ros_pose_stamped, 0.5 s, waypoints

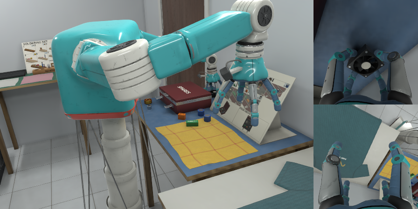R 438 -416 344, 0 0 -100, 0 100 0, 126, tips 0 -73 123, 72 0 123, 0 72 123, -72 0 123. L 500 582 21, 12 3 -99, -25 97 0, 56, tips 0 35 124, 35 0 124, 0 -35 124, -36 0 124. Base. Camera 275 -1046 620, -8 92 -37, 100 5 -7
right_pose: {position: {x: 0.4378, y: -0.4165, z: 0.3439}, orientation: {x: 0.000, y: -1.000, z: 0.001, w: 0.001}}
right_gripper: {position: 0.1261}
right_thumb: {thumb_x: 0.0000, thumb_y: -0.0726, thumb_z: 0.1232}
right_index: {index_x: 0.0724, index_y: 0.0000, index_z: 0.1233}
right_middle: {middle_x: 0.0000, middle_y: 0.0724, middle_z: 0.1233}
right_ring: {ring_x: -0.0724, ring_y: 0.0000, ring_z: 0.1233}
left_pose: {position: {x: 0.4999, y: 0.5820, z: 0.0214}, orientation: {x: -0.126, y: 0.990, z: 0.007, w: 0.059}}
left_gripper: {position: 0.0564}
left_thumb: {thumb_x: 0.0000, thumb_y: 0.0347, thumb_z: 0.1239}
left_index: {index_x: 0.0350, index_y: 0.0000, index_z: 0.1241}
left_middle: {middle_x: 0.0000, middle_y: -0.0352, middle_z: 0.1241}
left_ring: {ring_x: -0.0356, ring_y: 0.0000, ring_z: 0.1238}
base: {forward: 0.0000, left: 0.0000, turn_left: 0.000}

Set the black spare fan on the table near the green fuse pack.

right_pose: {position: {x: 0.4380, y: -0.4158, z: 0.3441}, orientation: {x: -0.007, y: -1.000, z: -0.001, w: 0.004}}
left_pose: {position: {x: 0.4990, y: 0.5817, z: 0.0406}, orientation: {x: -0.122, y: 0.991, z: 0.010, w: 0.057}}
left_gripper: {position: 0.0404}
left_thumb: {thumb_x: 0.0000, thumb_y: 0.0237, thumb_z: 0.1199}
left_index: {index_x: 0.0190, index_y: 0.0000, index_z: 0.1181}
left_middle: {middle_x: 0.0000, middle_y: -0.0182, middle_z: 0.1181}
left_ring: {ring_x: -0.0196, ring_y: 0.0000, ring_z: 0.1178}
base: {forward: -0.0001, left: 0.0001, turn_left: -0.001}
